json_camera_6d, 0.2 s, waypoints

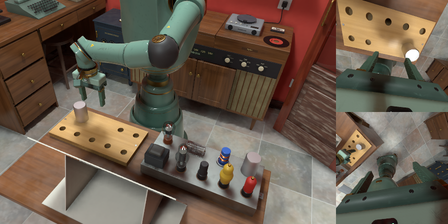R -450 -495 993, -6 75 66, -65 -53 55, 110. L -285 -46 1010, -5 75 66, -92 -29 26, 72. Base. Camera 768, 6 -75 -66
{"right": {"position": [-0.450, -0.495, 0.993], "rotation": [-0.762, 0.394, -0.514, -0.645, -0.530, 0.550], "gripper": 0.110}, "left": {"position": [-0.285, -0.046, 1.010], "rotation": [-0.389, 0.592, -0.706, -0.920, -0.291, 0.263], "gripper": 0.072}, "base": [0.000, 0.000, 0.000]}

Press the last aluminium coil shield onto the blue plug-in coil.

{"right": {"position": [-0.449, -0.495, 0.993], "rotation": [-0.762, 0.394, -0.515, -0.645, -0.529, 0.551], "gripper": 0.110}, "left": {"position": [-0.330, -0.052, 1.028], "rotation": [-0.390, 0.589, -0.708, -0.919, -0.298, 0.258], "gripper": 0.072}, "base": [0.000, 0.000, 0.000]}
